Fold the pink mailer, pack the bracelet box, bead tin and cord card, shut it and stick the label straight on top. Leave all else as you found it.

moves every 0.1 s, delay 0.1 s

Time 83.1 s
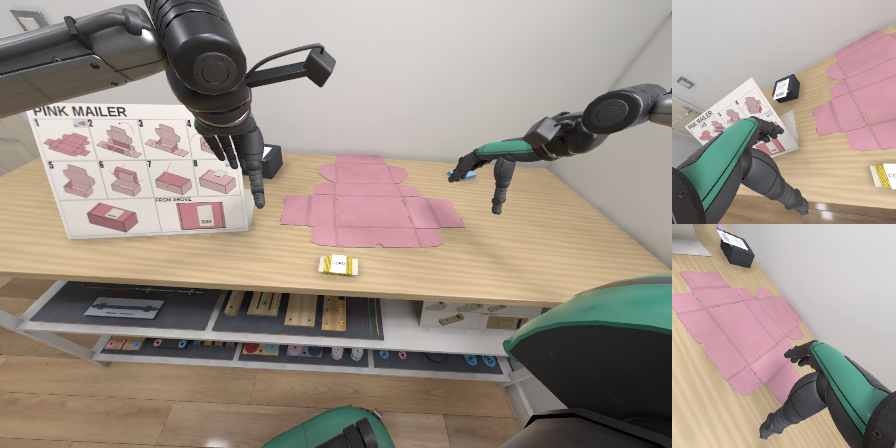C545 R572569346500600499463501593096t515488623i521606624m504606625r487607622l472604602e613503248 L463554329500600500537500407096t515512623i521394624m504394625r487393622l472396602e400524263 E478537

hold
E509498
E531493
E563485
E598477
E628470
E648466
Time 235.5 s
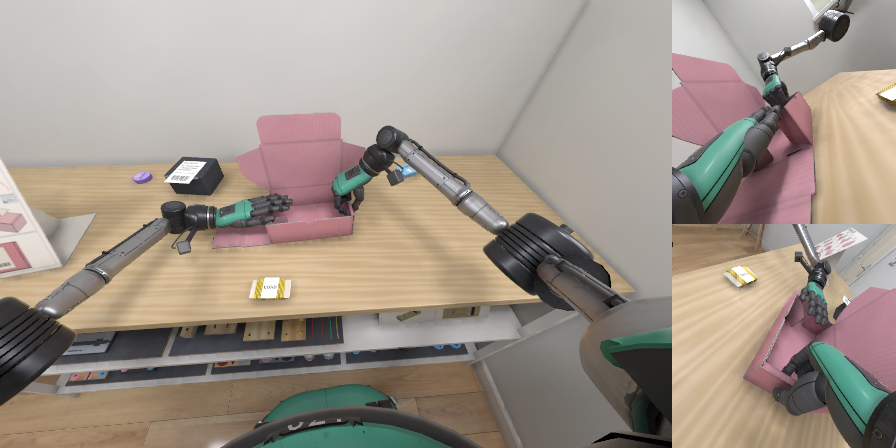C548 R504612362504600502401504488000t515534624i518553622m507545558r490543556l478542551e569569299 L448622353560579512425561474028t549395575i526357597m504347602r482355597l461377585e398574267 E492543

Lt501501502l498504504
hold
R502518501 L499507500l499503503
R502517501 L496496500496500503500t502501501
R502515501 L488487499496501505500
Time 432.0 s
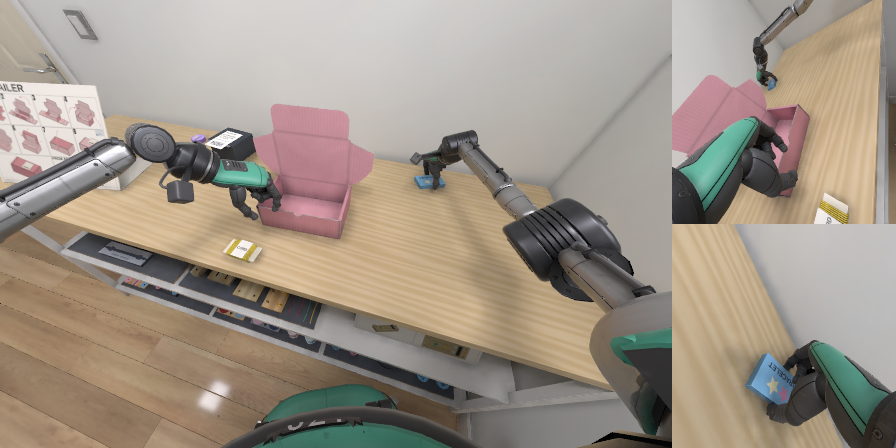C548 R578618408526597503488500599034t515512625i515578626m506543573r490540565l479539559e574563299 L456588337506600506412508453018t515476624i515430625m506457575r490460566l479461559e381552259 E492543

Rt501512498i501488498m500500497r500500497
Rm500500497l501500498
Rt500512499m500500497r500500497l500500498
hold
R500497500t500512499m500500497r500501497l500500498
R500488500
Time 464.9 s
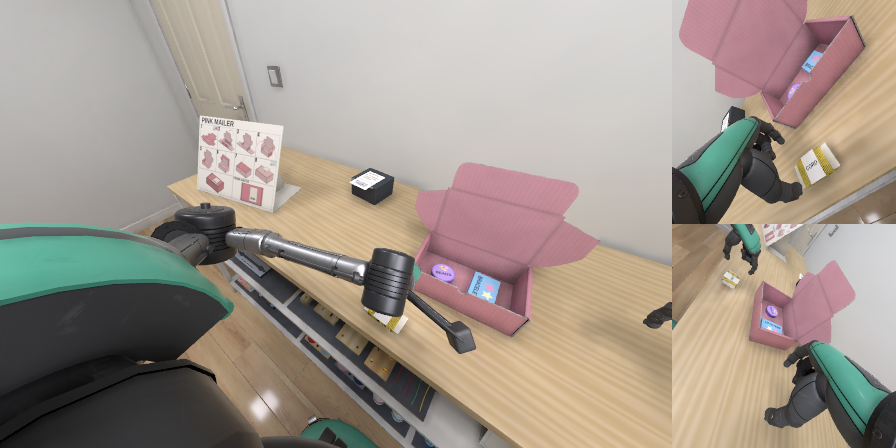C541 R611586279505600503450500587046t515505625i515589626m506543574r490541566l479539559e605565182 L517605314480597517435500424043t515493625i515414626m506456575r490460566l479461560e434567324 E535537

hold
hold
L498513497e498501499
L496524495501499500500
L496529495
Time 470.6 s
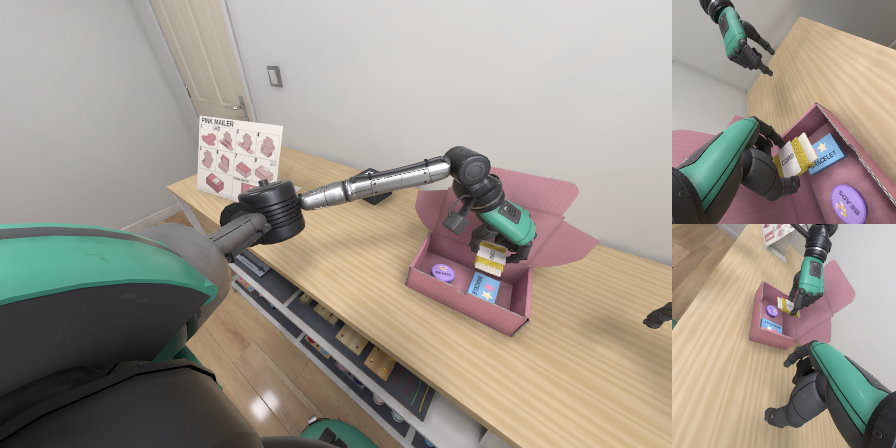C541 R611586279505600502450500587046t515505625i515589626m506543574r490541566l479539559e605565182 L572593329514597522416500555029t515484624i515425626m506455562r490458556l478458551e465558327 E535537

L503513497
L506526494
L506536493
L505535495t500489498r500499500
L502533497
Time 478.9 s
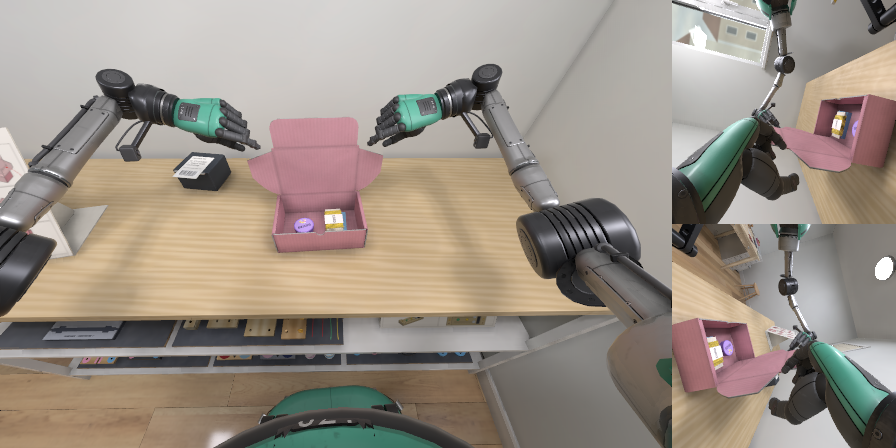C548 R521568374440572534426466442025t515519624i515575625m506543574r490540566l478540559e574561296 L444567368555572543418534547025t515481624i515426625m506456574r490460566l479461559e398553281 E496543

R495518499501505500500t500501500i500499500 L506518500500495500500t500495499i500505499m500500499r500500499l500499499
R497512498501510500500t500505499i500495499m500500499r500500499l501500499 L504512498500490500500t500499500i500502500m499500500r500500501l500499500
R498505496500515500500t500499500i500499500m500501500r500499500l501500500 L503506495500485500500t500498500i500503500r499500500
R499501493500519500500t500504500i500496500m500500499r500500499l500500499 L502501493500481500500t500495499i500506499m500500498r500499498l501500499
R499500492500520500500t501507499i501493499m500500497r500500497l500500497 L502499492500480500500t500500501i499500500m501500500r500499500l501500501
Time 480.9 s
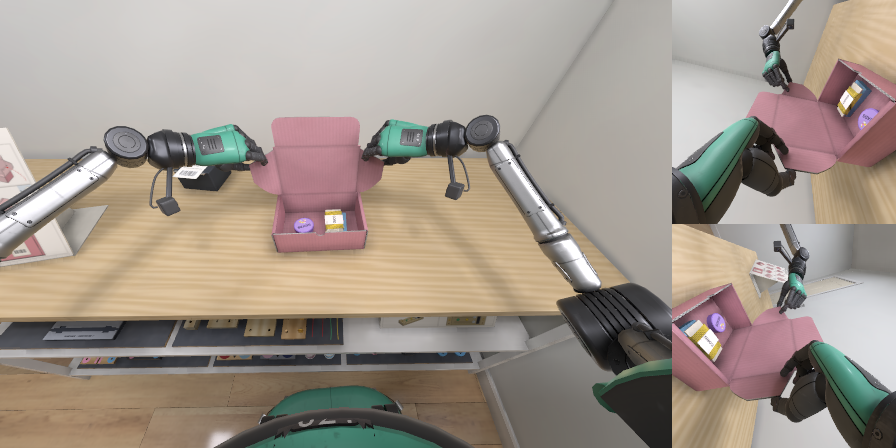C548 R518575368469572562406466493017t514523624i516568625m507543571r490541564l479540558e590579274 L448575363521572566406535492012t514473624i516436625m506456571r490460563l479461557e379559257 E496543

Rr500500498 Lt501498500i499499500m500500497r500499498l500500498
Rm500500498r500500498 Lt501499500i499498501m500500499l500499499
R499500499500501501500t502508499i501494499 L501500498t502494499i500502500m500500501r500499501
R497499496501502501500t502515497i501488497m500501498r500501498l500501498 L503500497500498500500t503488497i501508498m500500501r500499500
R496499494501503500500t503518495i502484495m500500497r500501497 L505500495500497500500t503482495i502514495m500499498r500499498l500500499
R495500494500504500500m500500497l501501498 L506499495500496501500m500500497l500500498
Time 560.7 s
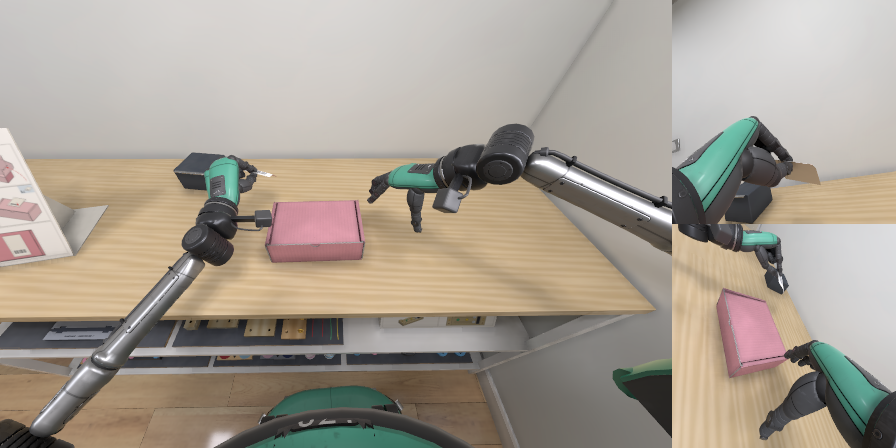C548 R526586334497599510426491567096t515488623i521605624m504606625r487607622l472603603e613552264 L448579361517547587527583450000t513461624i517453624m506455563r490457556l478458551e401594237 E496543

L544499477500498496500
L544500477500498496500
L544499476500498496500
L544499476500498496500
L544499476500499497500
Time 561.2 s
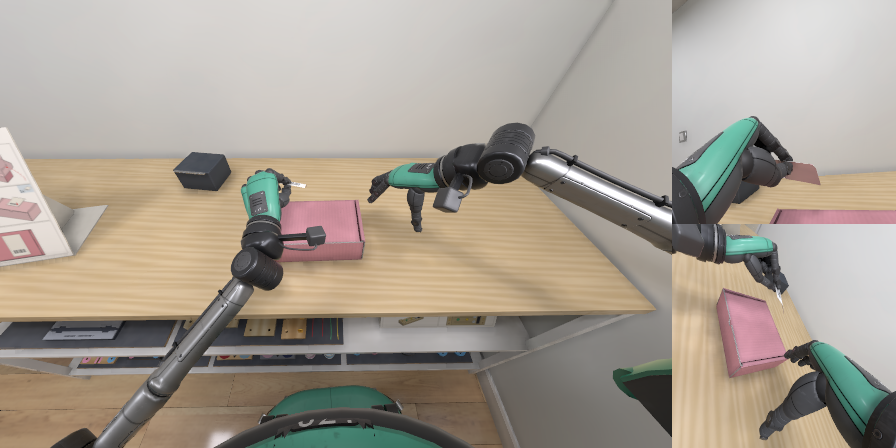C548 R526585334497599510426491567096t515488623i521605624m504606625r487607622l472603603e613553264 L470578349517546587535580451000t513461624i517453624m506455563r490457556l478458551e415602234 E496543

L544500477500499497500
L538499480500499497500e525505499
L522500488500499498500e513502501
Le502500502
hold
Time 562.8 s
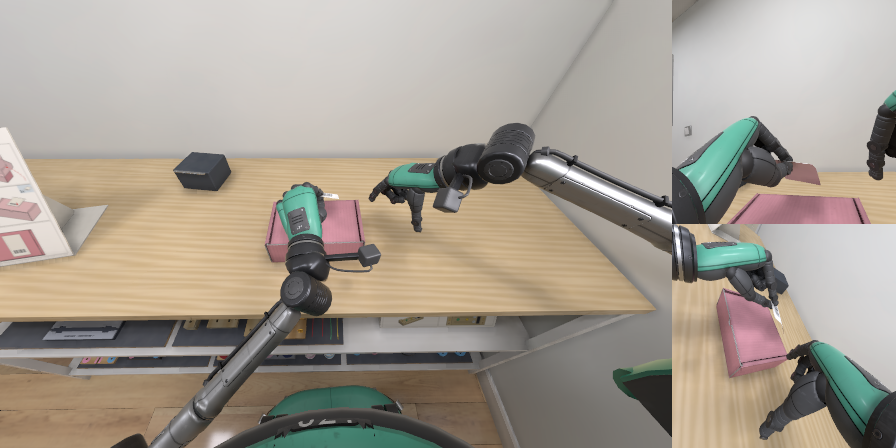C548 R526585334497599510426491567072t515488623i516605623m506544582r490541580l478539583e613553264 L486578340517545588539578452000t513461624i517453624m506455563r490457556l478458551e428606232 E496543

Rm500500498l500501493 Lt509485494
Rr500500499
Rl500501497 Li501508497
hold
hold
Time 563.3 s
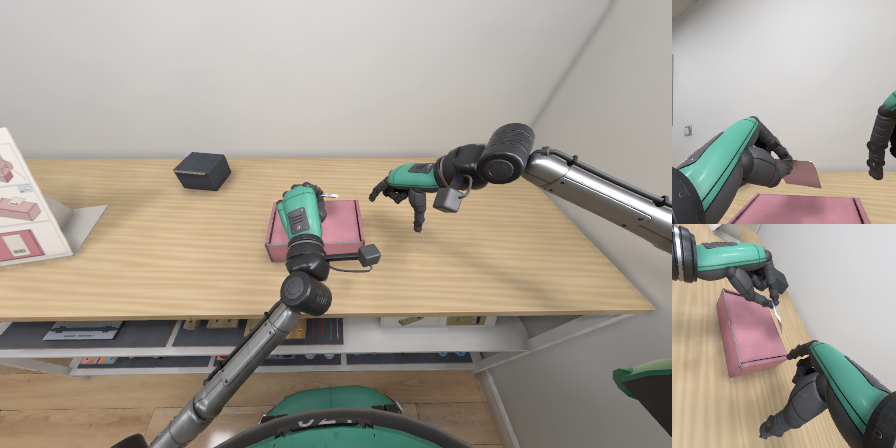C548 R526585334497599510426491567071t515488623i516605623m506544574r490540567l478539560e613553264 L486578340517545587539578452000t513460623i517451625m506455563r490457556l478458551e428606232 E496543

Lt509485495i501509497
hold
hold
hold
hold
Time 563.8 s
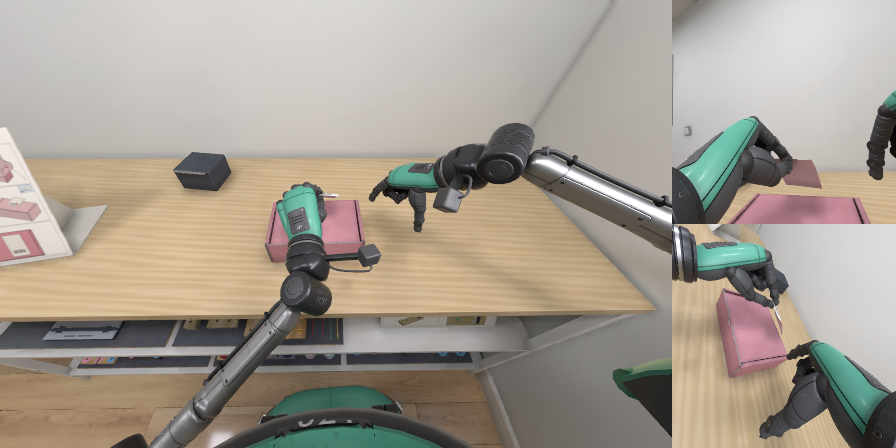C548 R526585334497599510426491567071t515488623i516605623m506544574r490540567l478539560e613553264 L486578340517545587539578452000t513460624i517451625m506455563r490457556l478458551e428606232 E496543

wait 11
Li502511496
hold
hold
hold
hold
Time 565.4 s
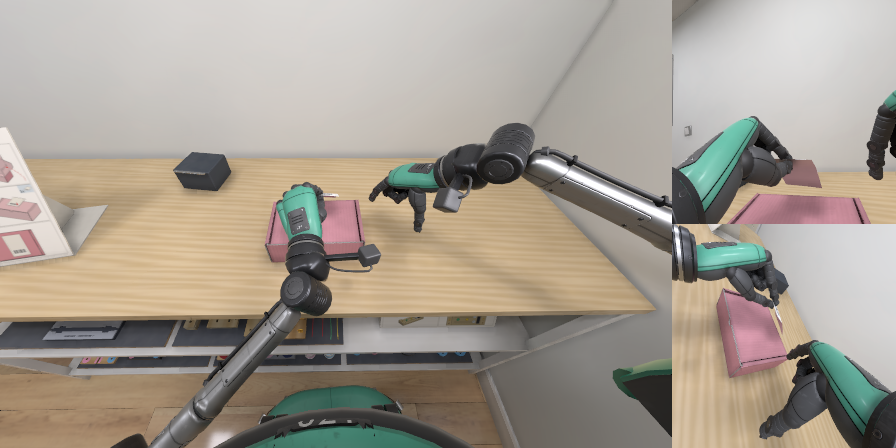C548 R526585334497599510426491567071t515488623i516605623m506544574r490540567l478539560e613553264 L486578340517545587539578452000t513460624i517451625m506455563r490457556l478458551e428606232 E496543

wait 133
Rt500502501i499498501 L500500500
Rt500512502i499487502 L501504502500499498500e500499503
R498500502500499500500t500517502i500482502 L503509504500498496500e501499505
R490500513501492499500i500485501 L503512504500498495500e503500504
R480500524502485497500t500510500i500489500 L502512503500498496500
R473499531503481496500t500509500i500489500 L501513500500498497500
R472500532504481496500t500511500i500489500 L501514497500499498500
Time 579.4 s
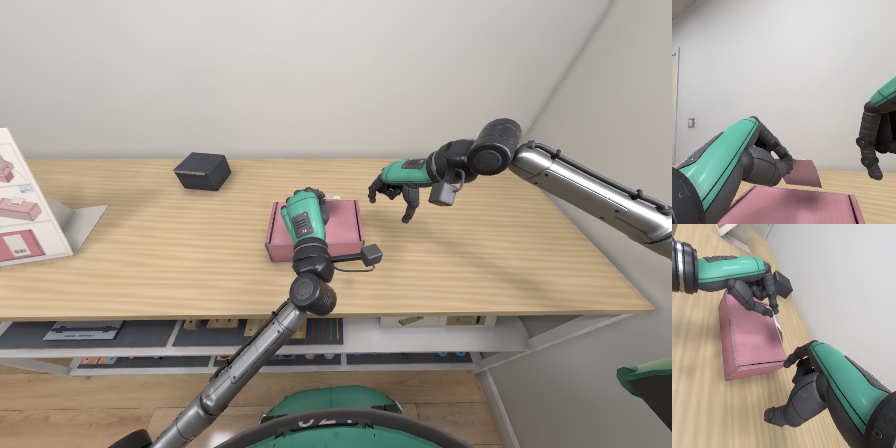C548 R522585339497599511420491559045t515505625i515586626m506544574r490540567l478539560e609556270 L487582341517544588545576453000t513460624i517451625m506455563r490457556l478458551e429606234 E496543

R472501530504480496500t500510500i500489500 L501517492
R471503526504480496500t500509500i500495500 L501518489
R468507519504480496500t500499500 L500518489
R465512511503481496500t500503499i500492499m500500499r500500499l501500499 L500518491
R463515506503481497500t500501500i500498500m500499500l501500500 L500517493
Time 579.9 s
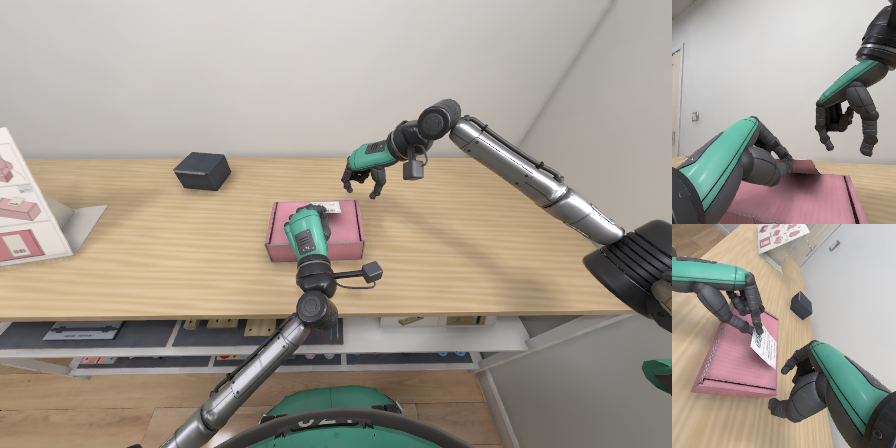C548 R508587353500599516404495528026t515518625i515574626m506544574r490540567l478539560e592561286 L488590338518544588546575453000t513460624i517451625m506455563r490457556l478458551e428606229 E496543

R464516503503482497500t500505500m500500501 L500514494
R468517501503485497500t500505499i500497499m500500501 L500508497
R474517501503490498500t500503500i500501500
R481518500502494499500
R486518500
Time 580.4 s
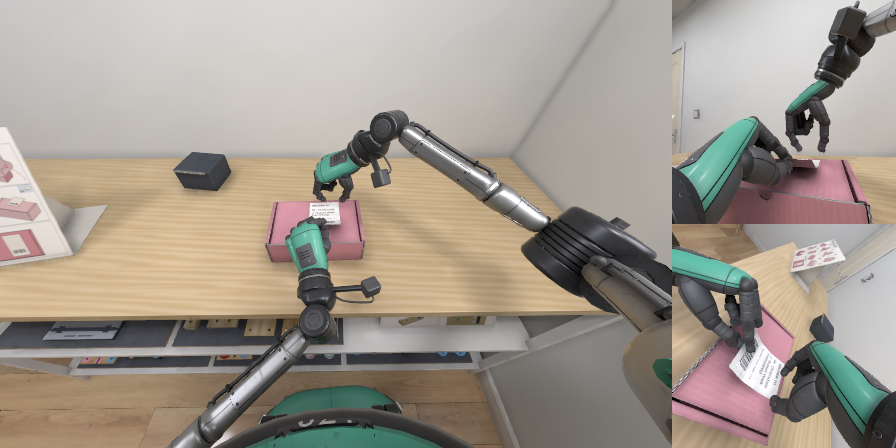C548 R491595354500598520400500500019t515522624i515569625m506543575r490540566l479539560e577563294 L488596335518544588546575453000t513460624i517451625m506455563r490457556l478458551e427606227 E496543

R492512499
hold
hold
hold
Rt501502499
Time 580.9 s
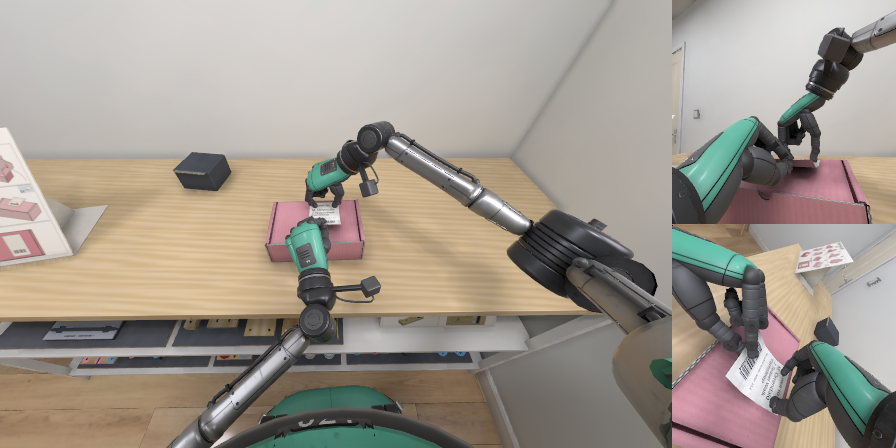C548 R487599355500598522400500498021t515520625i515571625m506543575r490540566l479539560e574565294 L488596335518544588546575453000t513460624i517451625m506455563r490457556l478458551e427606227 E496543

Rt501503499
hold
Ri499502500
hold
L500500500
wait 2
R501504501i500502501
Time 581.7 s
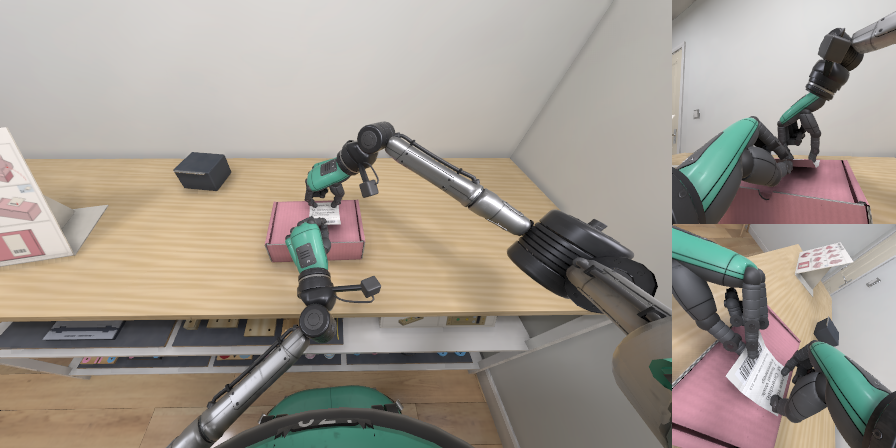C548 R487599354500598522400500498019t515523624i515571625m506543575r490540566l479539560e574565294 L488596335518544588546575453000t513460624i517451625m506455563r490457556l478458551e427606227 E496543

Rt501501501
R501505500i500503501
L500500500
Rt501500500
hold
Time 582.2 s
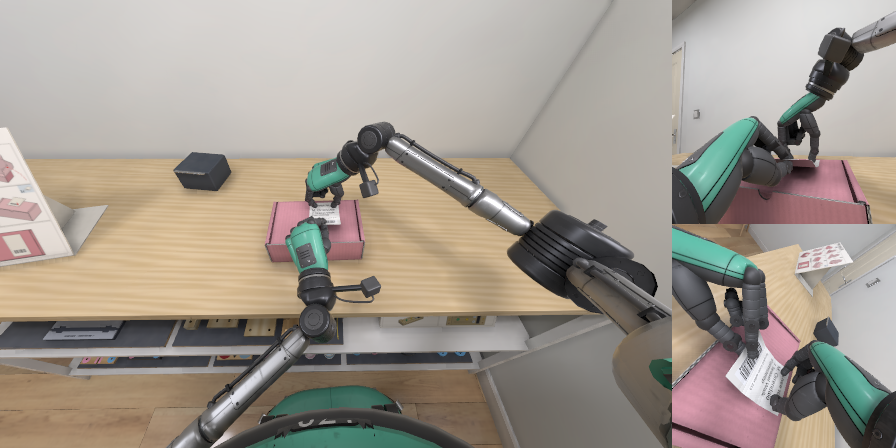C548 R487599355500598522400500498019t515523625i515571626m506543575r490540566l479539560e574565294 L488596335518544588546575453000t513460624i517451625m506455563r490457556l478458551e426606227 E496543

hold
R501506501t501499500 L499498501t505493498i501505498
L498496502t499500500i500499500
L497495503t500501500
L496495504t500501500i499497501
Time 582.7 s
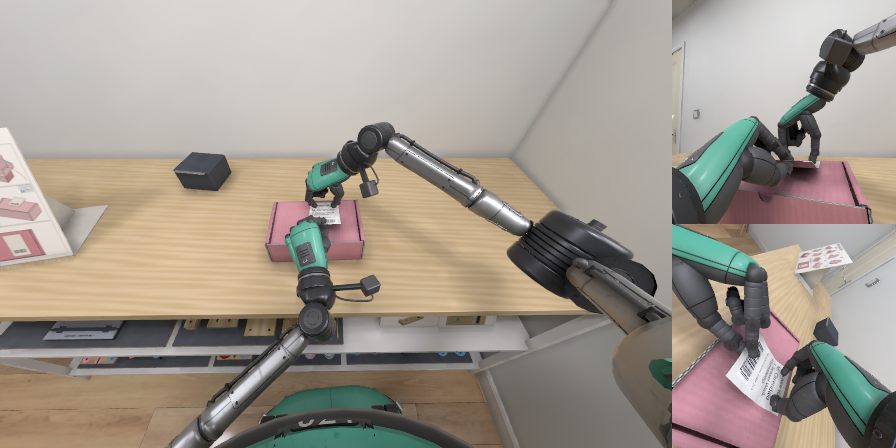C548 R487599355499598522400500498019t515523624i515571626m506543575r490540566l479539560e574565294 L488595336518544588546575453000t513462624i518452625m506455563r490457556l478458551e426606228 E496543

Ri500504500 L496496504t501501499i499496501
L497497503t500501499i499495501
Rt501498501i499504500 L498499502t500507499i499487500m500501504r500500503l500501503
R501506500i499503500 Lt500514499m500502507r500501504
Lt500516500i498484500m500501509r500502507l501502506
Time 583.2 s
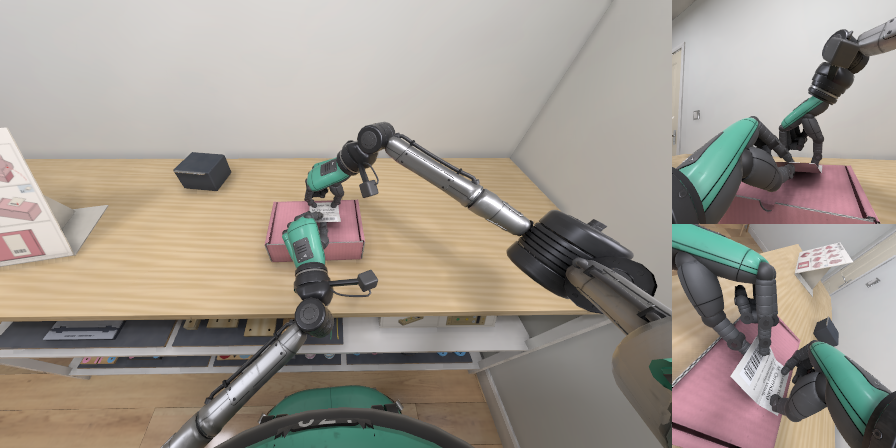C548 R487599355500598522400500498020t515523624i515573625m506543575r490540566l479539560e574565294 L486594337517544588546575453003t514468624i517445626m506456565r490458558l478459552e426606228 E496543

Lt501514500
Lt502510500i499494500m500499504r499500503l500500503
Ri500500501 Lt504507500m500500502r500500502l500500502
Ri500499500 L502499500t504504500m500500502r500500502l500500502
Lt505502500
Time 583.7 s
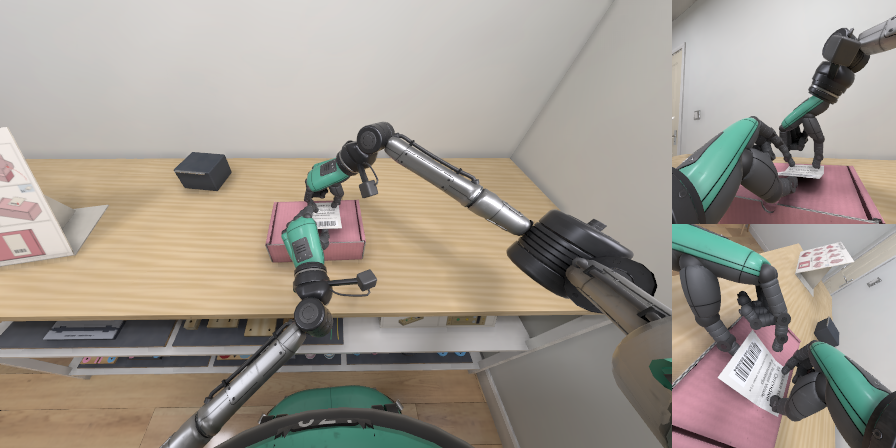C548 R487599355500598522400500498021t515522625i515574626m506543575r490540566l479539560e574565294 L486594337517544588546575453024t512483623i515432625m506457573r490459564l478460558e426606228 E496543

R502506501i500499500 Lt505501501r500500502
Ri501498500 L502500498t505500501
Rt502499499 L502500494t505499501
L503499491t504499501
Ri500498500 L503498488t503498500
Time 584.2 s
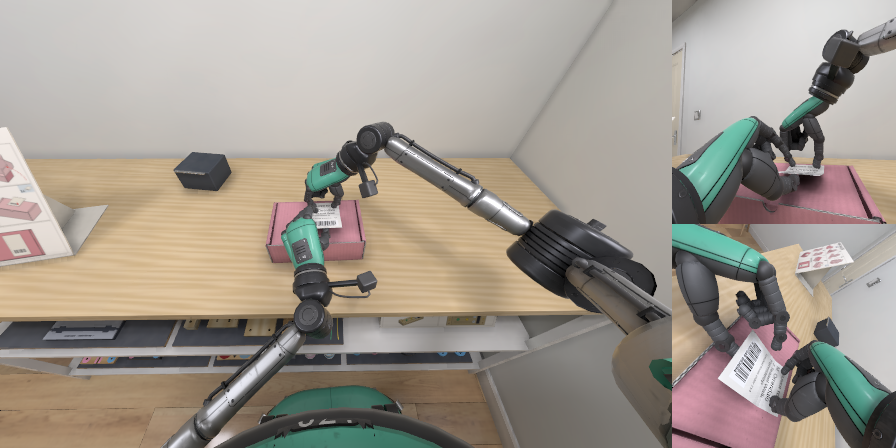C548 R487599354500598522400500498022t516521624i516572625m506543575r490540566l479539560e574565294 L486594336517544588546575454022t516481624i515432625m506457574r490459566l478461559e426606227 E496543

Rt500504500i500497500 L502498487
Rt500511499i501491499m500500497r500500498l500500498 L500499488t499497500
Rt501518496i502484496r500500497 L500500492t497496500
Rt501518496i502484496m500500497l501500497 Lt497495500
R502506501t500506498i500493498m500500497r500500497
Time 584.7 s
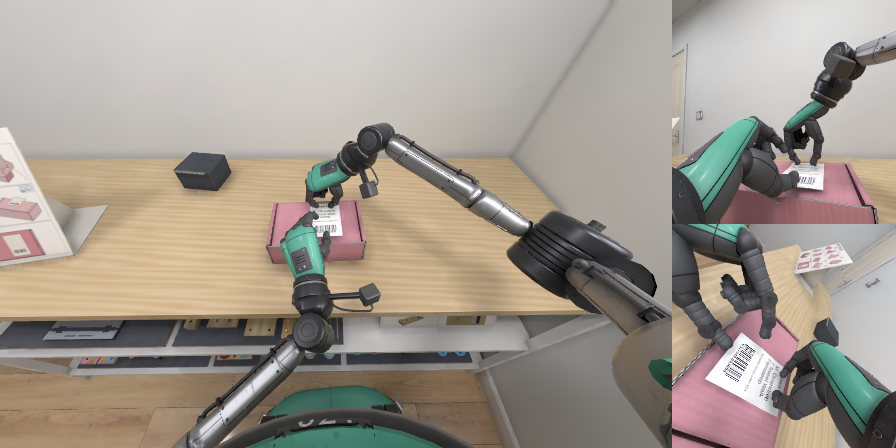C548 R487600355499598522400500498005t516533622i516562623m506543572r490540564l479539558e574565294 L487593330518544588546575453018t516478624i515432625m506457574r490459566l478461559e425605224 E496543

R502505500t499496501i499503501m500500497r500500497l501501498
R502505500t499495502i499504502m500500497l500500498 Lt500499500
Rt500493503i499507503m500500497r500500497l500500498 L501500498
R502506501t500493503i499508503m500501498r500501498l500501498 L505502488
Rt500492503m500501500r500501500l500501500 L509504475e498499488
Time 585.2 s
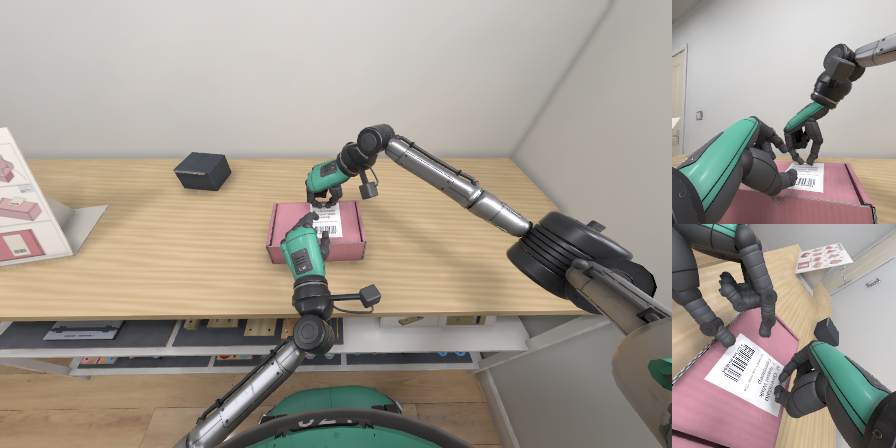C548 R487600355499598522400500498000t515536621i517558623m507544567r490540560l479540554e574565294 L487593330518544588546575453015t515475624i515432625m506457574r490459566l478461559e425605224 E496543

Ri499509502m500500502r500501502l500500502 L511506470499500502500
Rt500491502m500499503 L510506473498500504500
Ri499509502m500499503r500500502l501499502 L506508481496501509500
Rt500487502i499510502m500500503r500500502l501499502 L503509489495502513500
Ri499510502 L500511495493502516500
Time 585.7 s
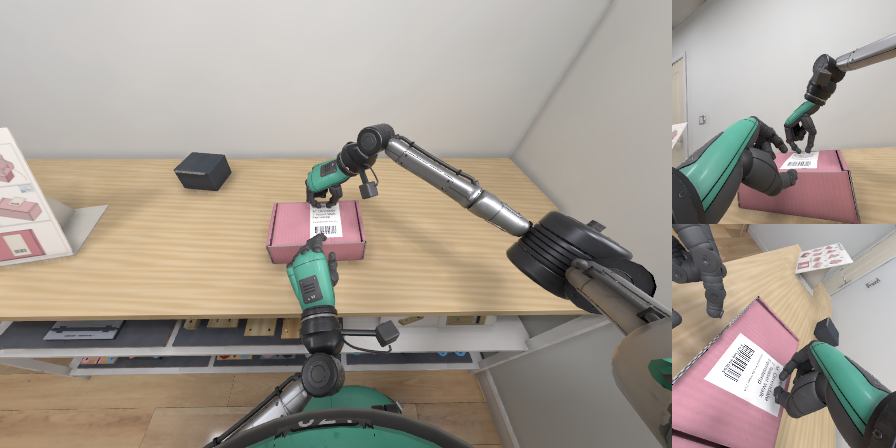C548 R487600355499598522400500498002t515534622i516560623m507543570r490541562l479540556e574565294 L491596317514548586540577450015t515475624i515432625m506457574r490459566l478461559e424605217 E496543

Rt500495502i499505502r500500502 L500510497493502518500
Rt500491502i499508502m500500501l500500501 L499510498492502518500
Ri499508502 L500511498492502518500
L499513500492502516500
L499514501492502513500
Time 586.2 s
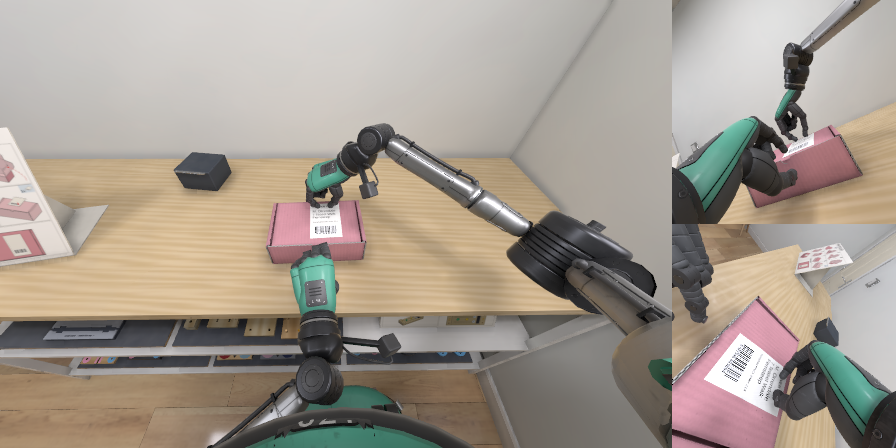C548 R487600355499598522400500498008t515530623i516563624m507543572r490541564l479539558e574565294 L490602315500561579514579440015t515475624i515432625m506457574r490459566l478461559e423604215 E496543

L499515505492502508500
Rm500500501 L499515508492501504500
R502507501r500500501 L499511512494500501500
L499506513496500500500
L500502510
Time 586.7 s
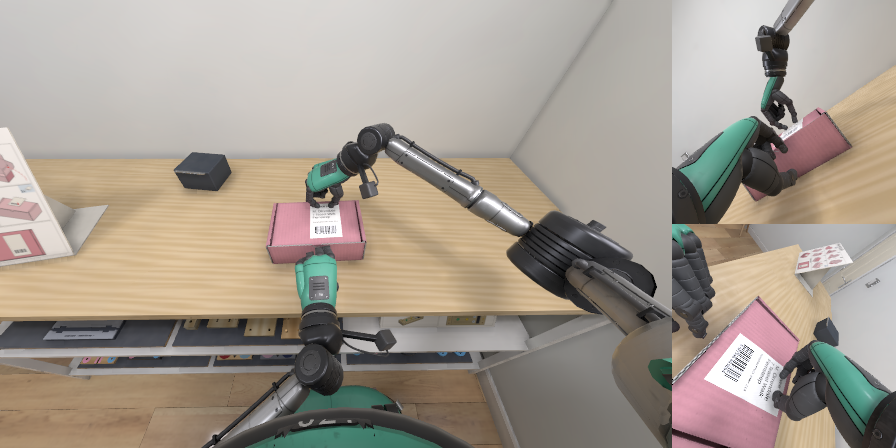C548 R487600355499598522400500498010t514529623i516564624m507543573r490541565l479539558e574565294 L490609318495570572505572431015t515475624i515432625m506457574r490459566l478461559e424605216 E496543

L500501505499500500500
hold
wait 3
L500501502
hold
hold
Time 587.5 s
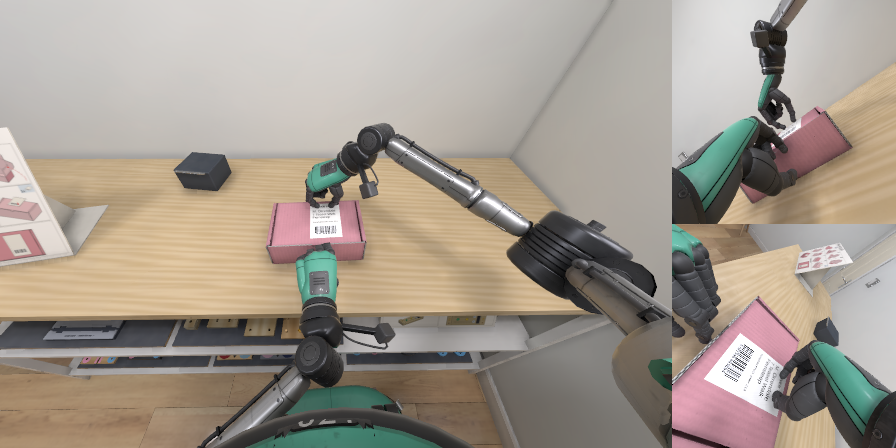C548 R487600355499598522400500498010t514528623i516564624m507543573r490541565l479539558e574565294 L490609319495571571505571430015t515475624i515432625m506457574r490459566l478461559e425605217 E496543

hold
R502506499
R502506494
R502505489
R502505484
R502505482l500500501
R503505481
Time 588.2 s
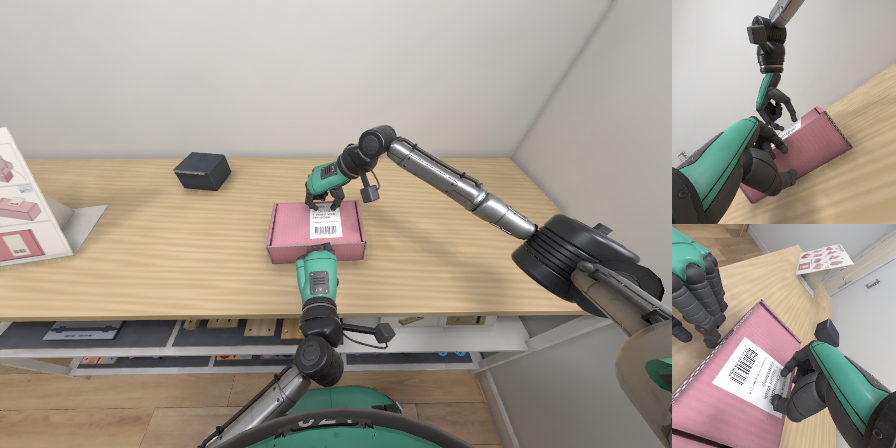C548 R488600351499598522400500498017t513524624i515569625m507544573r490541565l479539558e576566293 L490609319495570571505571430015t515475624i515433625m506457574r490459566l478461559e425605217 E496543

R503505480 Li499498501
R503504480
R502504480
R502504481 L499501501
R502504482
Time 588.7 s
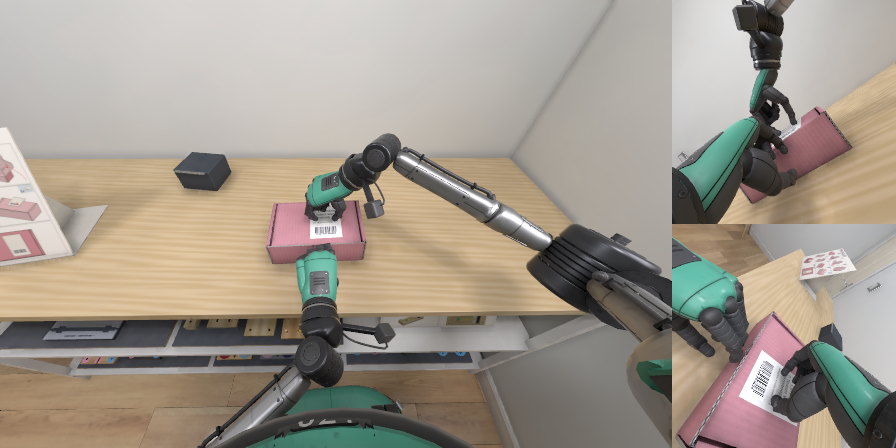C548 R488600342499598522400499498019t514523624i515570625m507544573r490541565l478539559e581567289 L490609319495570571505571430015t515475624i515433626m506457574r490459566l478461559e425605217 E496543

R502504483
R502504485 Li500497500
R502504486
R501504490
R501504494 Li499496500
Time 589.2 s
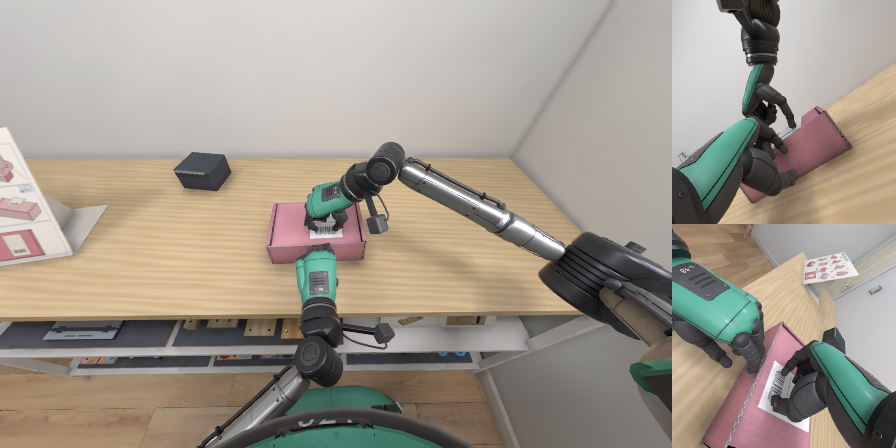C548 R489600334499598522400499498019t514523624i515571625m507544573r490541565l478539559e585568287 L490610319495570571505571430015t515475624i515433625m506457574r490459566l478461559e425605217 E496543

hold
Li499496501
hold
hold
R504495500499501500500 L499492497t500502500i499493501e497499501
R507486500498502500500t501493502i500507502 L498483493t500508500i499487500
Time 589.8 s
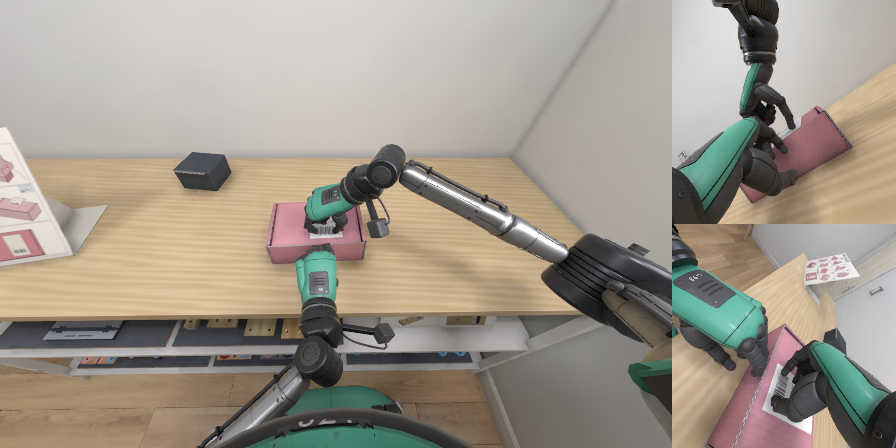C548 R489600333499598522400499498019t514523624i515570625m507544573r490541565l478539559e585569286 L490610319495571571505571430015t515475624i515433625m506457574r490459566l478461559e425605217 E496543

R515476502498504501500t501478502i500522502 L497472493t500513500i500480499
R524473501497505501500t501471500i500532499m499500501r500500501 L494466496t500517500i500476498
R534472502496507502500t501474497i501526496 L487464502500501500500t500518500i501484499
R540473503496508503500t500484497m500500501 L478467509501502500500t500518500i501489500
R544477505496509504500 L466474517501503500500t500515500i500493501
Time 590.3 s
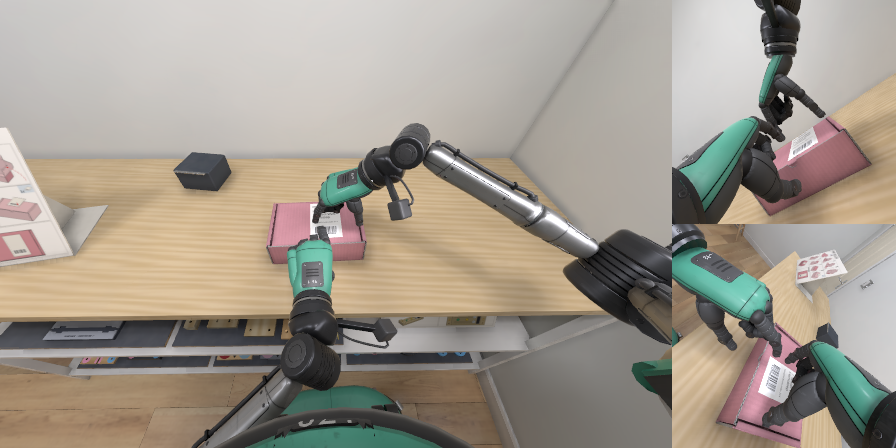C548 R498590333499598518400498505061t515495625i515601625m506543574r490541566l478539559e592564284 L487596317496571571505571429046t515492625i515406625m506457574r490459566l478461559e424605217 E496543

R546482506495509503500 L456479523502503500500t500514498i500492499
R548487506495508503500 L450483527502504500500i500494498
R550490506496508503500 L448484528502505500500i500496499
R551493506496508503500 L448484528502505500500
R547493506496508502500 L448484528502504500500
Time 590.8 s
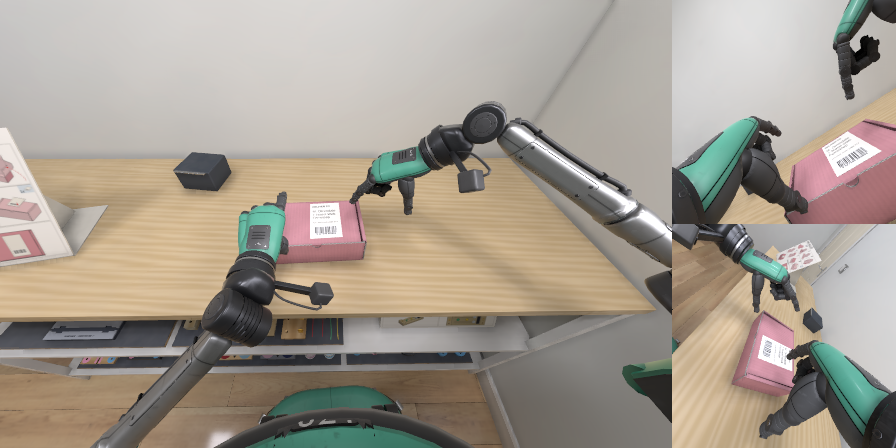C548 R521582336495599511402492520071t515488623i516605624m506543574r490541566l478539559e606558273 L466586329500569572500572431071t515512623i515395623m506457574r490459566l478461559e406599223 E496543

R531495504497505501500 L448484529503504500500
L447484529503504500500
L448485529502505500500e450444509
L448484529502505500500e449429512
L447483529502504500500e459430509
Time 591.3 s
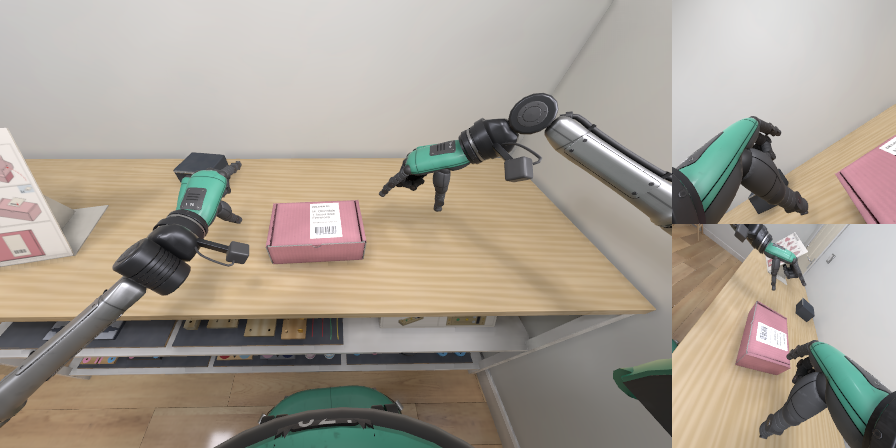C548 R534580337493599508404491528071t515488623i516605624m506543574r490541566l478539559e612554266 L441578343507566575494575434072t515512623i515394624m506457574r490459566l478461559e382579227 E496543

L450485526502504500500e476448504
L467490516
hold
hold
L501500500
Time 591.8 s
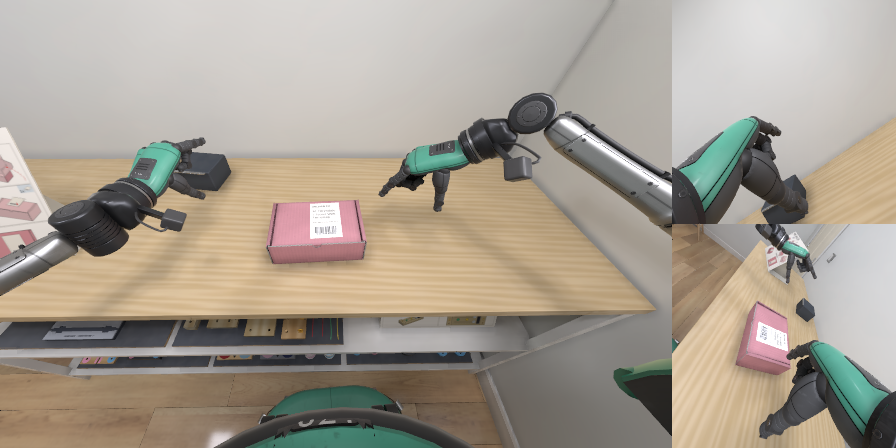C548 R534580337493599508404491528071t515488623i516605624m506543574r490541566l478539559e612554266 L422572354511564576491577436072t515512623i515394624m506457574r490459566l478461559e370557229 E496543

hold
R500500500
hold
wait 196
R482504510501496499500t500506502i500494502e487506518
R463509521503493498500t500512501i500486502
